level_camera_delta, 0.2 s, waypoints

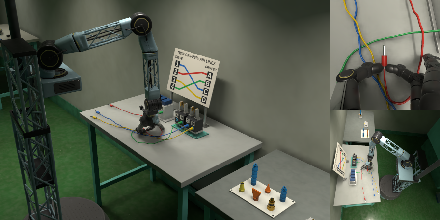R -121 1102 2125, -18 86 47, 84 -11 53, 7, tips 0 -18 159, 30 107 170, 0 12 160, -30 109 169. Base. Camera 1116, 0 41 91, 100 0 0

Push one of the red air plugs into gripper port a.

R500501500500500500493t500513492i500492505m500481488r500492505 B500500500
